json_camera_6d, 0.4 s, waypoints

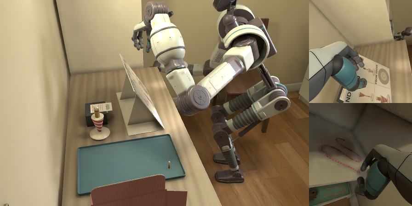R -131 -177 2548, -19 73 65, -88 -42 21, 10, tips 24 36 133, 26 79 135, 8 54 93. L -56 -293 1516, 1 82 57, 71 40 -58, 37, tips 21 -30 153, 34 -87 155, 9 -86 155. Base. Camera 1759, 0 -82 -57
{"right": {"position": [-0.131, -0.177, 2.548], "rotation": [-0.424, 0.538, -0.728, -0.885, -0.419, 0.205], "gripper": 0.010, "thumb": [0.024, 0.036, 0.133], "index": [0.026, 0.079, 0.135], "middle": [0.008, 0.054, 0.093]}, "left": {"position": [-0.056, -0.293, 1.516], "rotation": [0.707, -0.408, 0.577, 0.707, 0.401, -0.583], "gripper": 0.037, "thumb": [0.021, -0.030, 0.153], "index": [0.034, -0.087, 0.155], "middle": [0.009, -0.086, 0.155]}, "base": [0.000, 0.000, 0.000]}

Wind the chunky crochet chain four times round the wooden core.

{"right": {"position": [-0.191, -0.155, 2.602], "rotation": [-0.419, 0.539, -0.731, -0.907, -0.294, 0.303], "gripper": 0.010, "thumb": [0.024, 0.036, 0.133], "index": [0.026, 0.079, 0.135], "middle": [0.008, 0.054, 0.093]}, "left": {"position": [-0.057, -0.293, 1.516], "rotation": [0.707, -0.408, 0.577, 0.707, 0.401, -0.583], "gripper": 0.036, "thumb": [0.021, -0.030, 0.153], "index": [0.034, -0.087, 0.154], "middle": [0.009, -0.086, 0.155]}, "base": [0.000, 0.000, 0.000]}
